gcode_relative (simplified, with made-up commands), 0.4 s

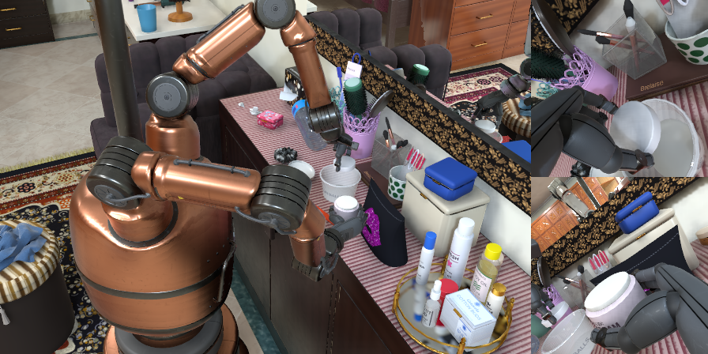R 472 96 121, -19 98 -8, 98 19 2, 47, tips 12 10 104, 17 69 105, 3 69 105, -11 71 102. L 459 319 115, 0 -1 -100, -40 -92 1, 37, tips 16 -6 105, 14 -73 106, 5 -38 53, -8 -36 47. Camera 438 -1014 979, -12 81 -57, 99 14 -1

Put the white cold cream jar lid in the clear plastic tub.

T1 G91 G1 X-0.3 Y0.8 Z-0.1 A0.0 B0.2 C0.2 S32.3
T2 G91 G1 X-0.4 Y2.6 Z-3.7 A0.0 B0.2 C-0.9 S21.8
